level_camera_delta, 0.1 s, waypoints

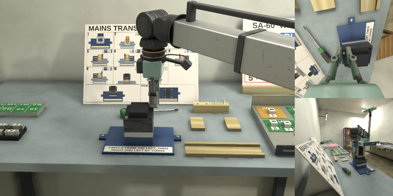R 13 398 857, 0 100 0, -16 0 -99, 13. Base. Camera 505, -1 41 91, 100 2 0

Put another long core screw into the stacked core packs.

R500489500 B500500500
